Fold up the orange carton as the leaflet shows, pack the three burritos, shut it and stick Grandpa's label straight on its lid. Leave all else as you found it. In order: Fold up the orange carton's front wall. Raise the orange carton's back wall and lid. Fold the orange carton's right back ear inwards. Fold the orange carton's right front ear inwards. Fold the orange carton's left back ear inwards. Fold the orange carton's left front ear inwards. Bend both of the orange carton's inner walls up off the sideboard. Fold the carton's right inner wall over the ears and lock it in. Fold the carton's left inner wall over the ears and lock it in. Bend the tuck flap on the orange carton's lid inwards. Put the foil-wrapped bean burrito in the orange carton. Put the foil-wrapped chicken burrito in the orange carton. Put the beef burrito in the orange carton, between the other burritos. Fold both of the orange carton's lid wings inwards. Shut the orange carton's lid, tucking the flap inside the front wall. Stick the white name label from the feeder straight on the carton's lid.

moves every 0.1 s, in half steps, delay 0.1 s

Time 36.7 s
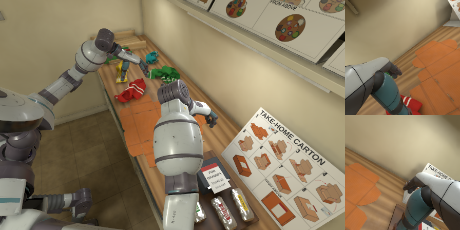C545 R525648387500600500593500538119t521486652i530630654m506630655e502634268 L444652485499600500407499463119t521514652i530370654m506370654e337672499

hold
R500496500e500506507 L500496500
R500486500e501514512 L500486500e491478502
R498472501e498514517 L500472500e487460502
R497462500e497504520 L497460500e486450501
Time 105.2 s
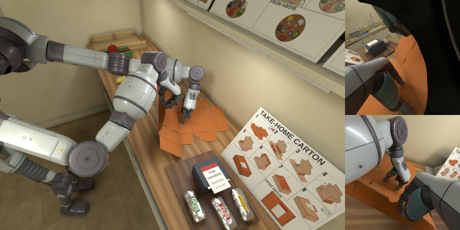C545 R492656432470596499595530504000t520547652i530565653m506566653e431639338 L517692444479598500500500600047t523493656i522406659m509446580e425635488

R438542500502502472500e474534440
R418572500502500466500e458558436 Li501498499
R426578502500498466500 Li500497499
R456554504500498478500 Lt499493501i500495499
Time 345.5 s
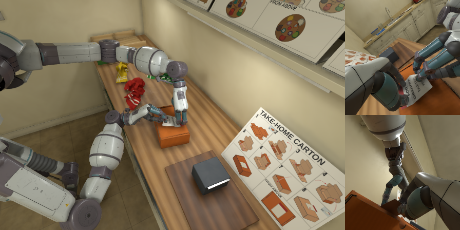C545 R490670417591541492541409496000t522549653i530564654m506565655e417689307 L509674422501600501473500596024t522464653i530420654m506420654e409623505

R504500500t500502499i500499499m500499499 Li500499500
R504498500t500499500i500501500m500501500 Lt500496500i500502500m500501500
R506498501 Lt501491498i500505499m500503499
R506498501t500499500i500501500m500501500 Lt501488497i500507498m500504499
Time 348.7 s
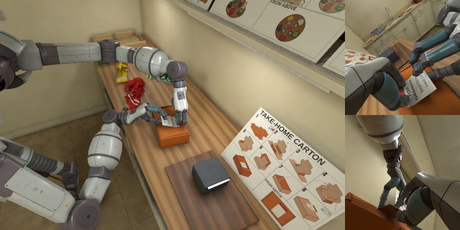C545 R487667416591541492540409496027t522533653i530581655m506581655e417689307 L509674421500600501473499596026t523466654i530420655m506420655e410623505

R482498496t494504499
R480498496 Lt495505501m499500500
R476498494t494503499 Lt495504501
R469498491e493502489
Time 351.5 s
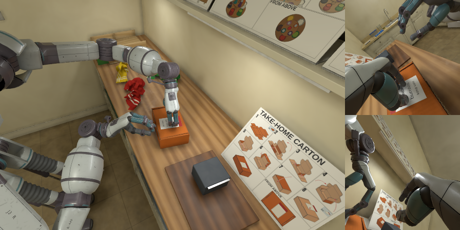C545 R476650380591541493541409496026t521535653i530581655m506581655e412678273 L498675419501600500474500597024t521464653i529420655m505420654e404624511

R506490476 L492490497
R500500500 L466488493
L443492487
L449512488
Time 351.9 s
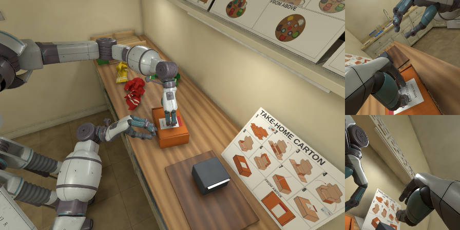C545 R478647374591541493541409496026t521535653i530581655m506581655e411673265 L494673418500600500474500597024t522464653i529420655m505420654e403623512

L478524494e489506509
L498522498
L504512500
L504500500t499500500
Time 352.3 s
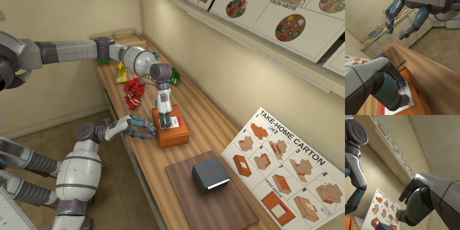C545 R477647374591541493541409496026t521535653i530581655m506581655e411673266 L489675417501600500474500597024t522465653i529420655m505420654e400624515

L510488503
L535486509t498500500
L565490516t499500500
L581500519
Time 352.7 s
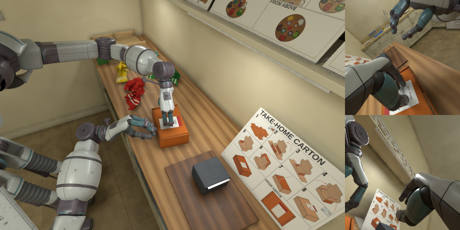C545 R477647374591541492541409496026t521535653i530581655m506581655e411673266 L494673418500600500474500597024t521465653i529420655m505420654e401623514

L581502521e538492459
L553510515
L520516506
L488516497
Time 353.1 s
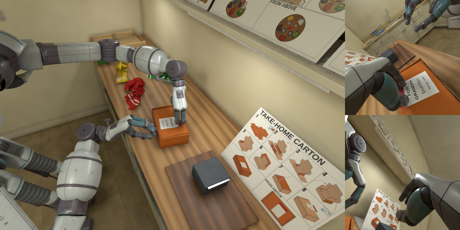C545 R478647374591541492541409496026t521535653i530581655m506581655e411673266 L507674421499600500474500597024t521465653i529420655m505420654e408623506

L474510496
L466510493t502500500
L467508491
L467508491t503500501
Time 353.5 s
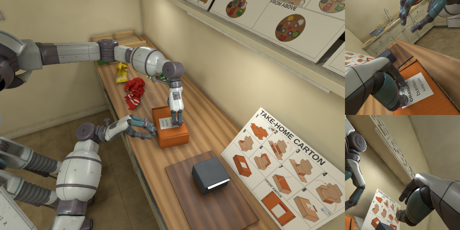C545 R477647374591541493541409496026t521535653i530581655m506581655e411673265 L502674420500600500474500597023t519464653i529420655m505420654e406624508

L465508491
L465508491t504501501e484500519
L465508491
L467508491
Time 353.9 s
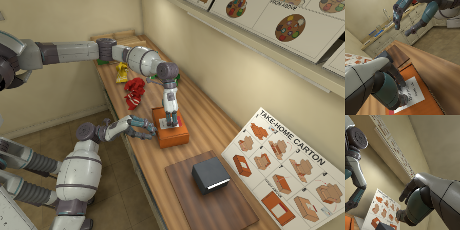C545 R477647374591541493541409496026t521535653i530581655m506581655e411673265 L496675419501600501474500597023t520463653i529420655m505420654e403624511

L467508491t504502500
L466508493
L466506493
L474484496
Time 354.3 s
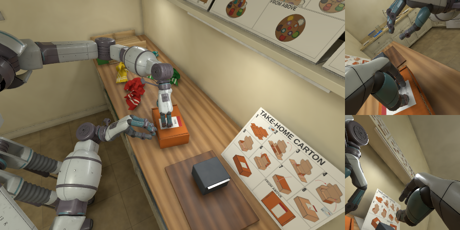C545 R477647374591541493541409496026t521535653i530581655m506581655e411673265 L489675417500600501474500597024t522464653i529420655m505420654e400624514

L487458507t501501501
L499444540t498500500e484466525
L500450574
L498460598t498499500
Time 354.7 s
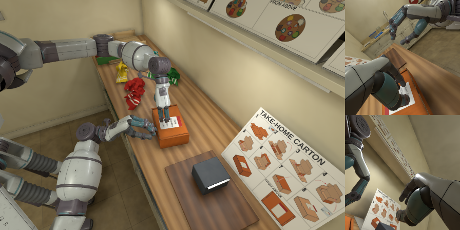C545 R478647374591541493541409496026t521535653i530581655m506581655e411673266 L487667422501600500474500597025t523465654i529420655m505420654e398621518

L499464604
L501466602e463480535
L501466600t499500500e465478531
L502466598e468480527
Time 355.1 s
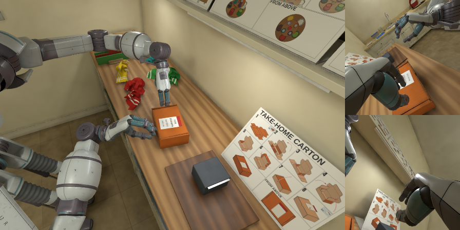C545 R477647375591541493541409496026t521535653i530581655m506581655e411673265 L487659443501600500474501597024t522464654i529420655m505420654e389617526

L500468596e470482524
L499480564
L502492526
L502500502
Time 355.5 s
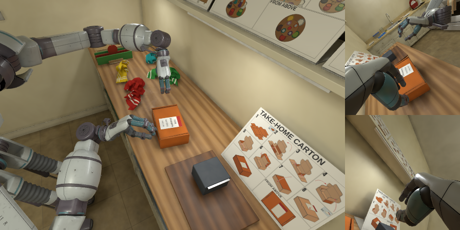C545 R477647375591541493541409496026t521535653i530581655m506581655e411673265 L487653459500600499474501597024t521465654i529420655m505420654e383614531

hold
hold
hold
R498498500
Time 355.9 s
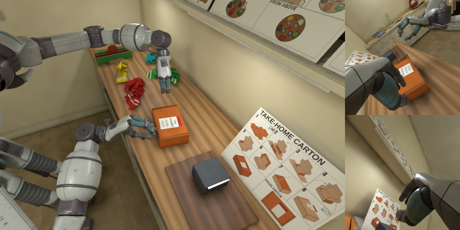C545 R478647374591541492541409496026t521535653i530581655m506581655e411673265 L487653459500600500474500597024t521465654i529420655m505420654e383614531

R496498500
hold
R498500500
hold
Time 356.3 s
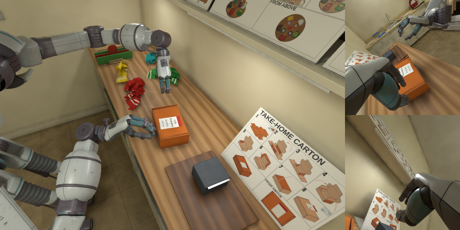C545 R477647374591541493541409496026t521535653i530581655m506581655e411673266 L487653459500600500474500597024t521465654i529420655m505420654e383613531

hold
hold
hold
hold
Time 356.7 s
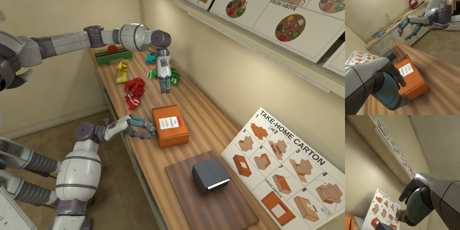C545 R477647374591541493541409496026t521535653i530581655m506581655e411673266 L487653459500600500474500597024t521465654i529420655m505420654e383613531

hold
hold
hold
hold
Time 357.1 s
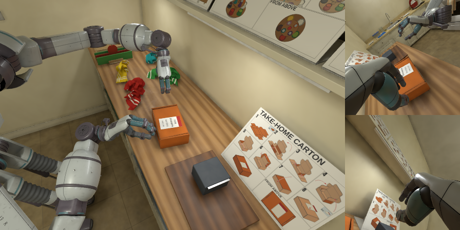C545 R477647374591541492541409496026t521535653i530581655m506581655e411673266 L487653459500600500474500597024t521465654i529420655m505420654e383613531

done
